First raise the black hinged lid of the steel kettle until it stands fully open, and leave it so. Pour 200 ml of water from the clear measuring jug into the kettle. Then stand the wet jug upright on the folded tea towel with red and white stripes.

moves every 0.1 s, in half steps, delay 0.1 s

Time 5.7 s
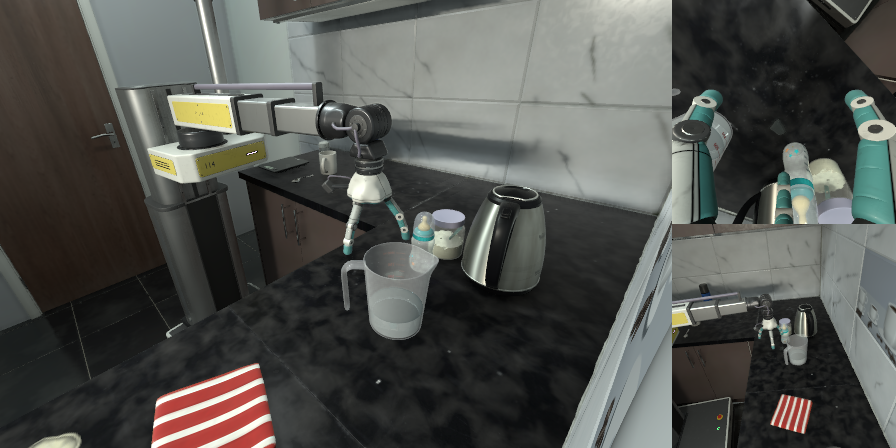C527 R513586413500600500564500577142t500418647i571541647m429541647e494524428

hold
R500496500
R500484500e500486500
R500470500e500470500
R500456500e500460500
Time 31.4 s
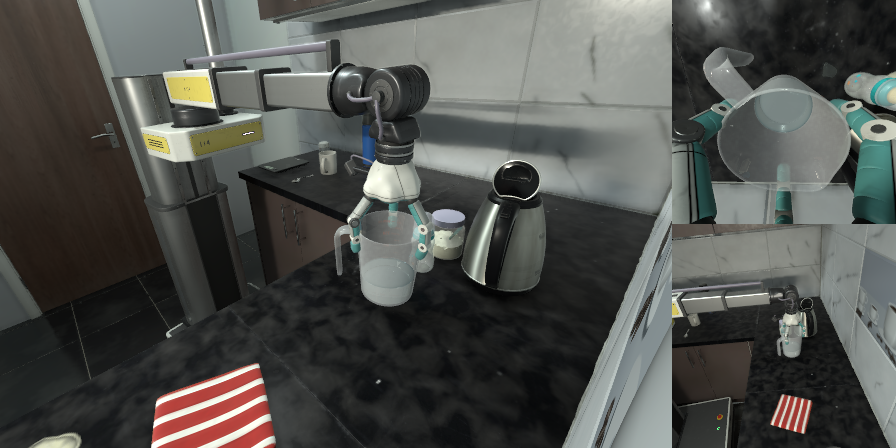C527 R518569380497600509597501524109t500437647i554531647m446531647e503507393

R481494578521526510500
R483492577523528509500
R489490576523528509500
R495486574521528508500
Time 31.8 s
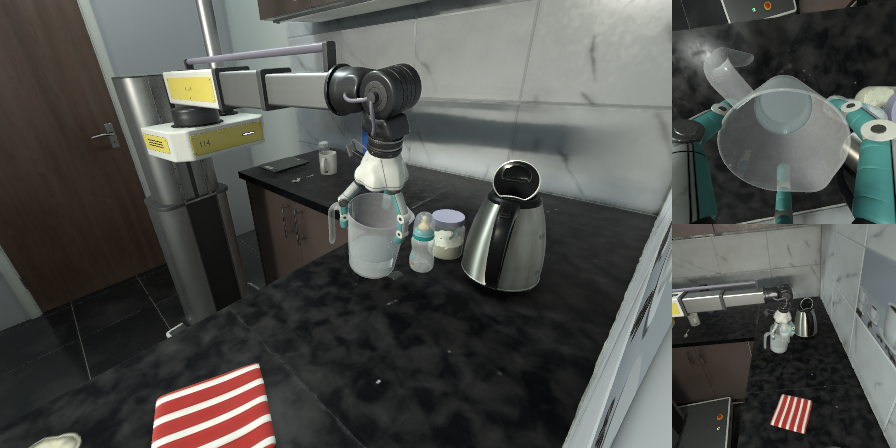C527 R514567398493597525600506504109t500437647i554531647m445531647e501507400

R502486570520530509500
R506484565521530510500
R511482562523528509500
R515480557521530508500
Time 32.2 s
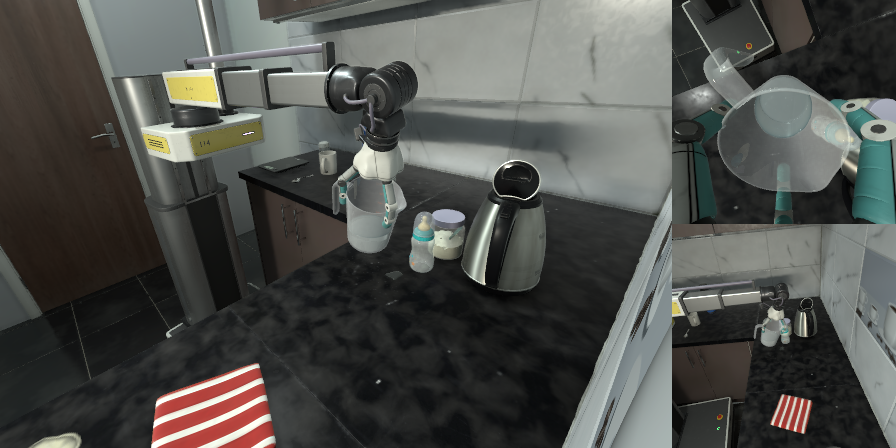C527 R516563413494591541598514483109t500437647i554531647m445531647e502507405

R522480553520530509500
R528478548521530510500
R535478544520530509500
R540478536520530509500
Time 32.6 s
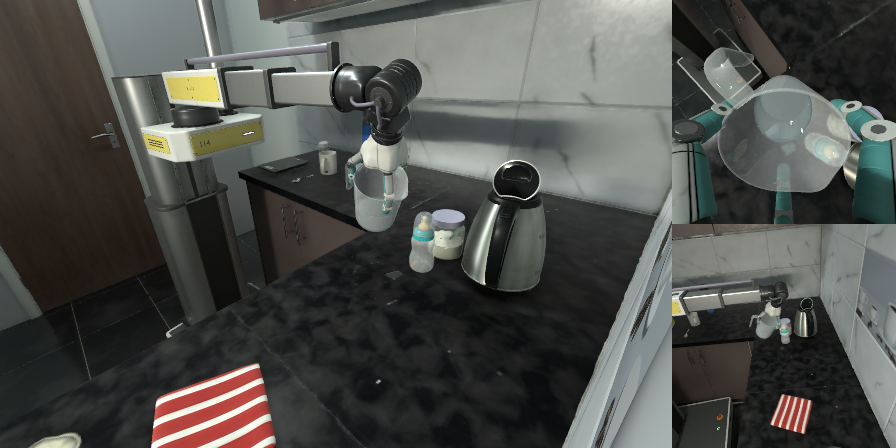C527 R522559424499584554590525464109t500438647i553531647m445531647e504507407

R544476531520530509500
R549476525520530509500
R555476519518532510500
R562476515518532510500
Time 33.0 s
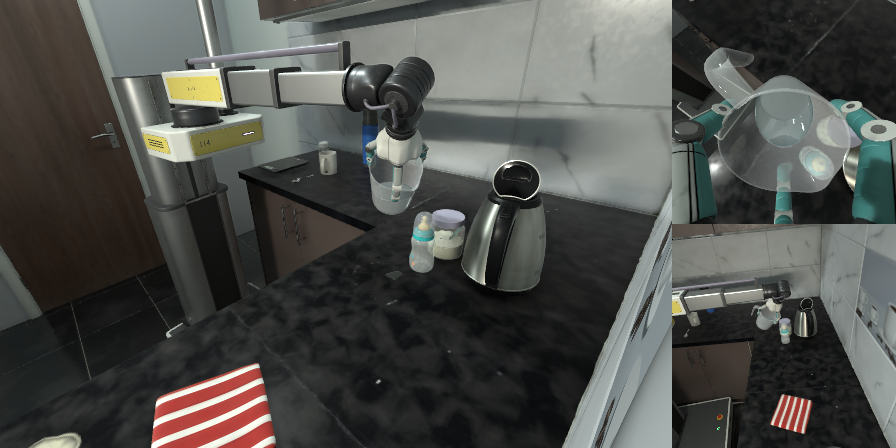C527 R531555430505577563579535450109t500438647i553531647m445531647e508507407

R566478510518532510500i466478495m536481496
R567478505518532510500
R570478498516530511500
R574480493516530511500
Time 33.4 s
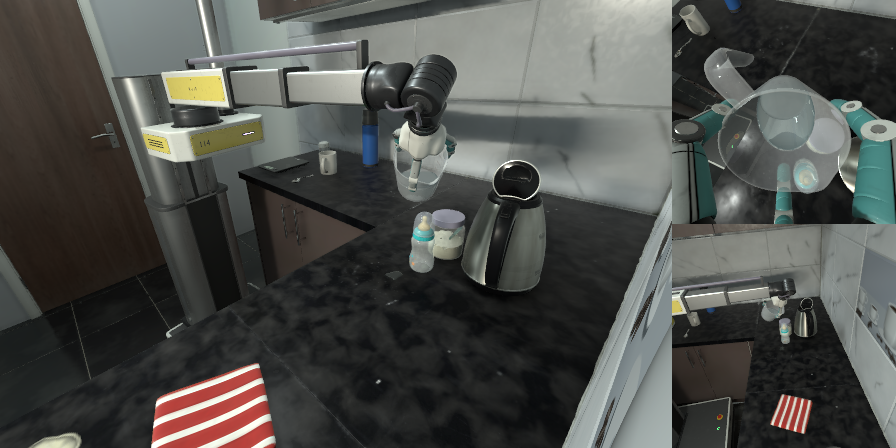C527 R548550432516569570560550437109t500438647i554531647m445531647e519507404

R577482491515532509500
R580484487514532510500
R579486483514532510500
R581488479514532510500
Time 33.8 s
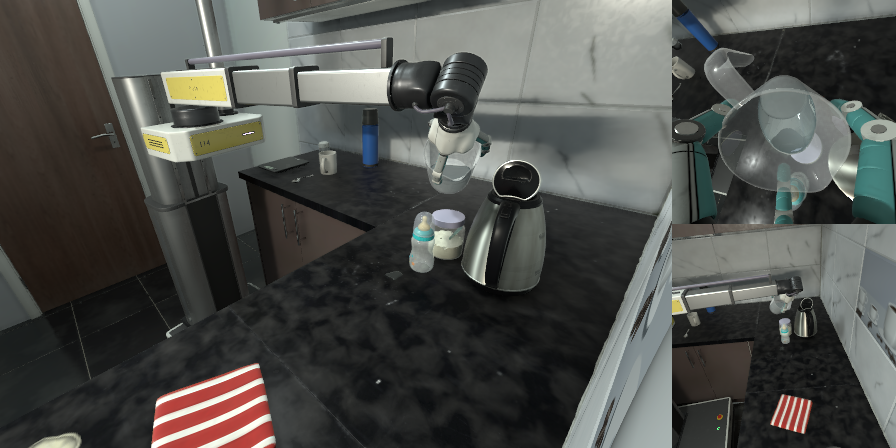C527 R564547430526565572542559431109t500438647i554531647m446531647e527507401

R578488477512530511500
R574492474511526510500
R568494476509524506500
R560494476507522507500
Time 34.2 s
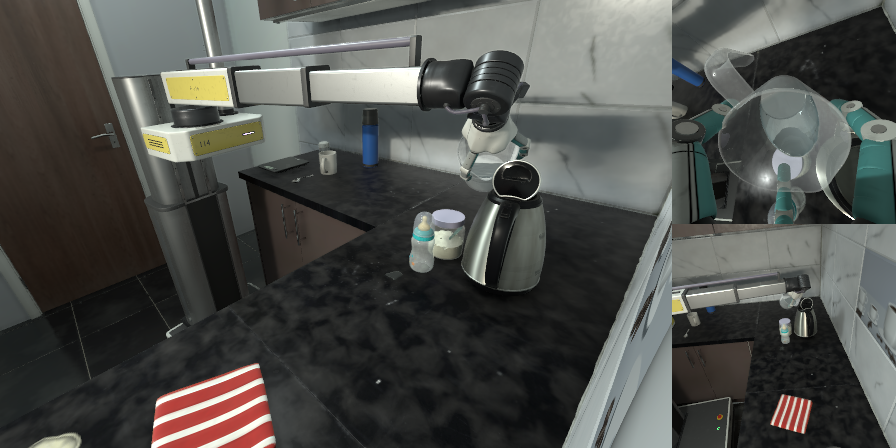C527 R583546424537562569519568429109t500438647i554531647m446532647e540507396

R551496479506520506500
R545496481505516504500
R537496484505514504500
R531498485505512504500
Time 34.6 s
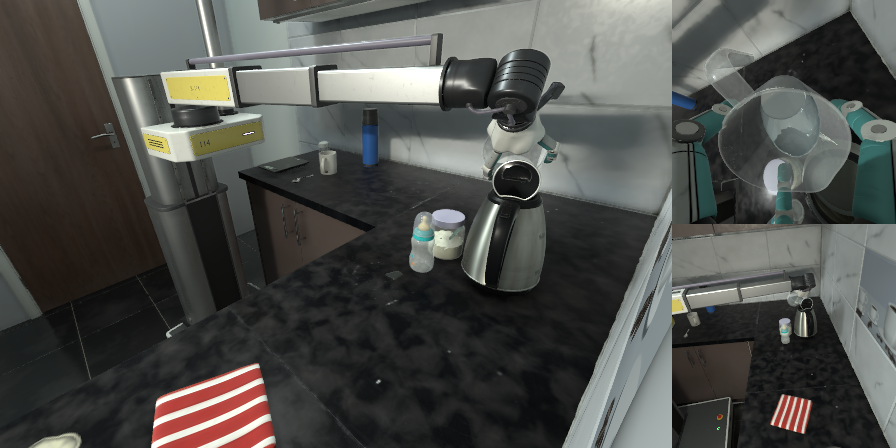C527 R594545420543562566507571430109t500438647i554531647m446532647e547507394

R524498489504510502500
R518498491
R510496494502504499500
hold
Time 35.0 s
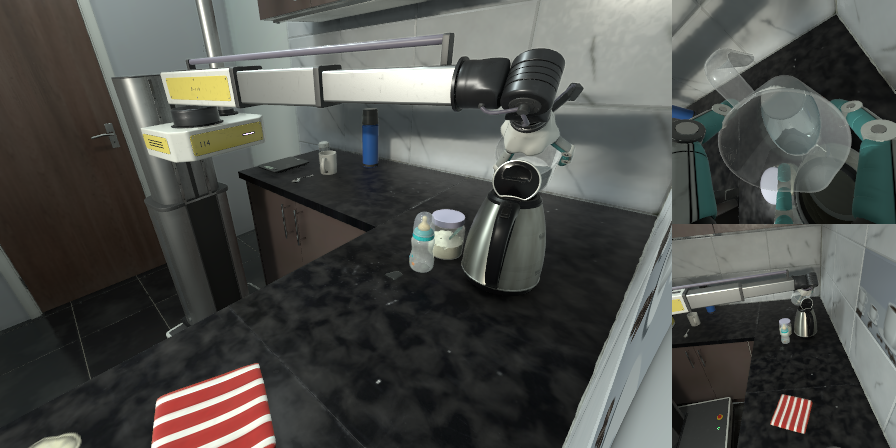C527 R598546418545562565502572430109t500438647i554531647m446532647e550508392

hold
hold
hold
hold
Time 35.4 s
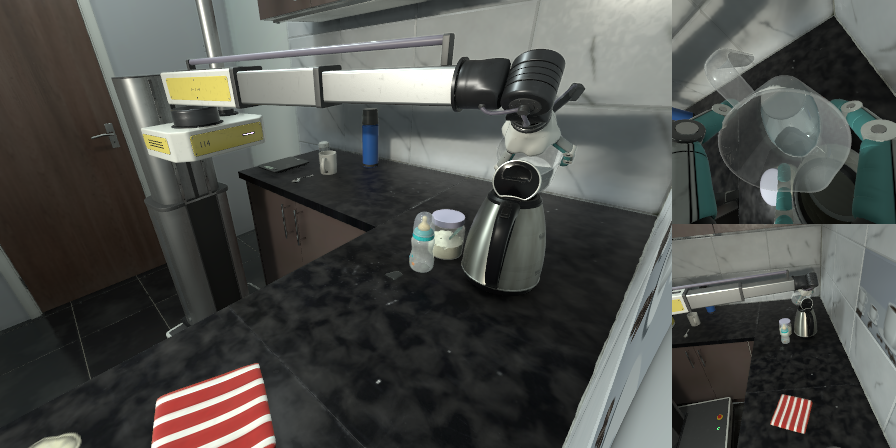C527 R598546418545561565501572431109t500438647i554531647m446532647e550508393

hold
hold
hold
hold
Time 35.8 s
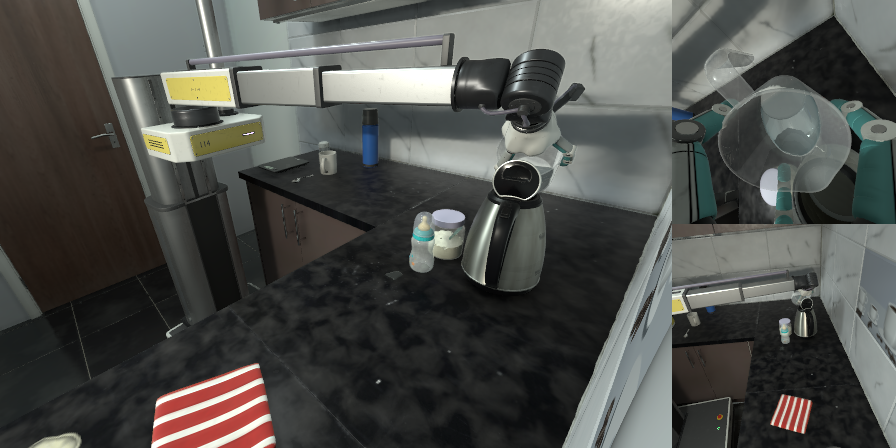C527 R598546418545561565502572431109t500438647i554531647m446532647e550508393

hold
hold
hold
hold
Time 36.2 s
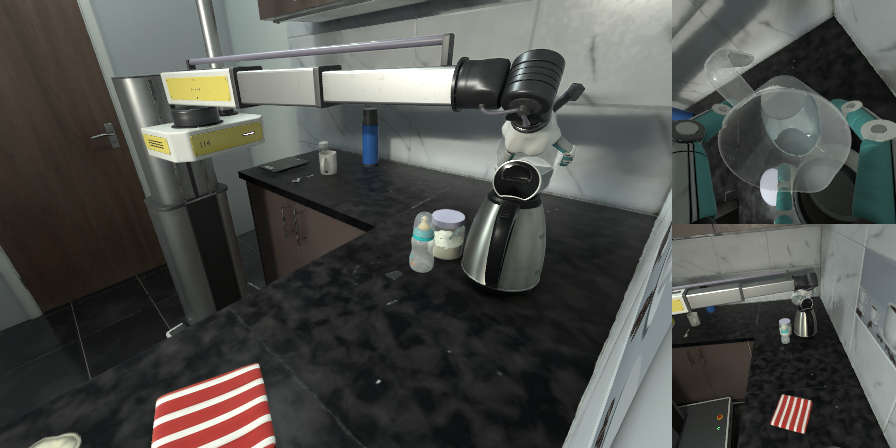C527 R598546418545561565502572431109t500438647i554531647m446532647e550508393

hold
hold
hold
hold
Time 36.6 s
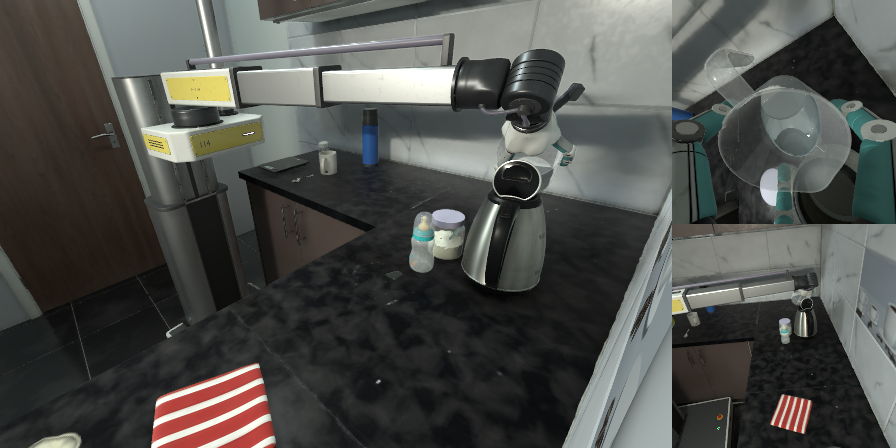C527 R598546418545561565502572431109t500438647i554531647m446532647e550508393

R498496501502500499500
R498490501505500497500
R496484500508500495500
R494482499508500495500
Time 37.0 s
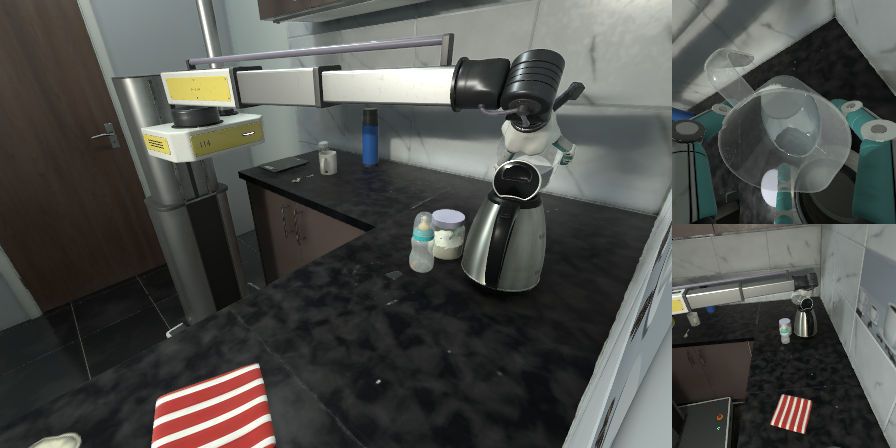C527 R598544418546559566503574432109t500438647i554531647m446532647e549508392

R496482498508500495500t500521499i465479495
R498480497508500495500
R497480495510500494500
R495480496509500492500
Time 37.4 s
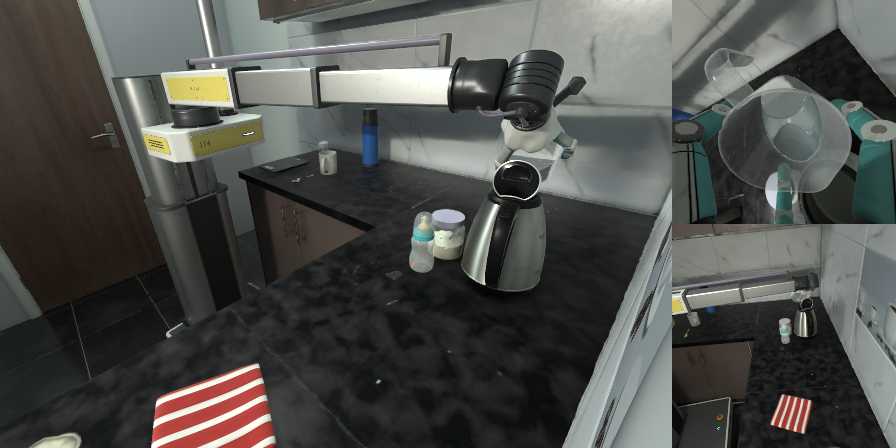C527 R597541417548553569505577437109t500438647i554532647m446532647e548508389

R496482498507500493500
R496484498507500496500
R498486497507500496500
R498488497505500497500
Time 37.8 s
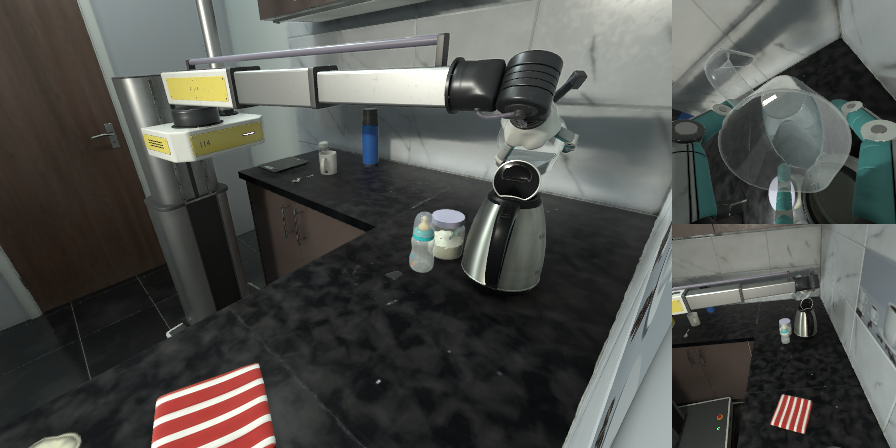C527 R597538417550549572508580440109t500438647i554532647m445532647e547508388

R497488499505500497500
R497488499505500497500
R496488498504500495500
R498488497504500495500
